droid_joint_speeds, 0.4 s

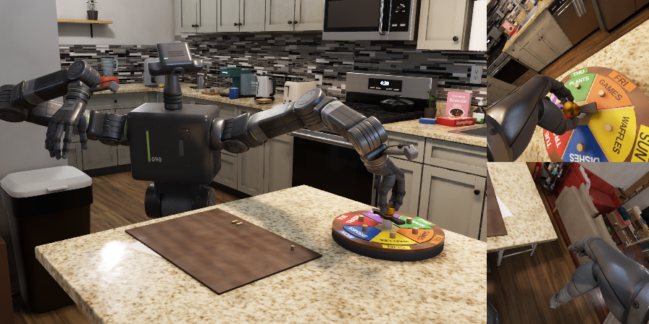R joints 122 48 -76 123 -93 99 -106, 412 -154 193, 0 0 -100, 100 0 0, 96, tips 15 -12 123, 21 106 124, 4 106 125, -13 107 122, -28 104 102. L joints -41 125 20 48 97 -104 121, 388 696 87, -1 0 -100, 84 -55 -1, 31, tips 15 -21 124, 24 -67 125, 6 -67 126, -10 -40 66, -21 -39 59. Torso joints 225. Base. Camera 1620 566 484, -95 -19 -23, -20 98 1

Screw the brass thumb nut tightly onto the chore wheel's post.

[0.00, 0.00, 0.00, 0.00, 0.00, 0.00, 0.00, 0.00, 0.000, 0.000, 0.000, 0.000, 0.000, 0.000, 0.000, 0.000, 0.000, 0.000, 0.000, 0.000, 0.000, 0.000, 0.000, 0.80, -0.35, -0.26, 0.95, -0.65, 0.44, -0.60, 0.88, 0.002, -0.034, -0.005, -0.002, 0.010, -0.002, 0.001, 0.008, -0.004, 0.001, 0.000, -0.006, -0.001, 0.000, -0.008, 0.000, 0.000, 0.000, 0.000]
